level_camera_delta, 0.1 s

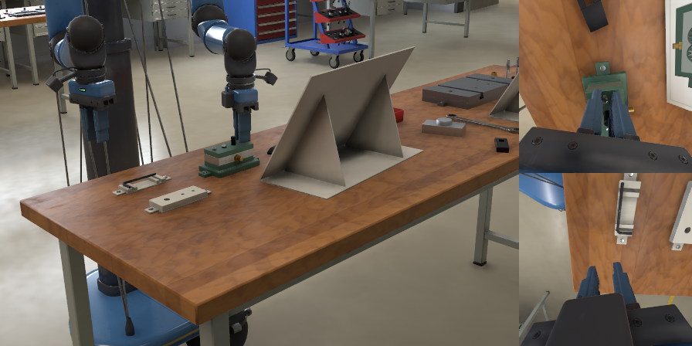R -370 439 1486, 0 100 0, 83 0 -55, 24. L -55 499 1653, -1 100 0, 41 0 -91, 15. Base. Camera 571, -1 34 94, 100 3 0

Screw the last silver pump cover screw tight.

R500500500 L500500500500445500500 B500500500
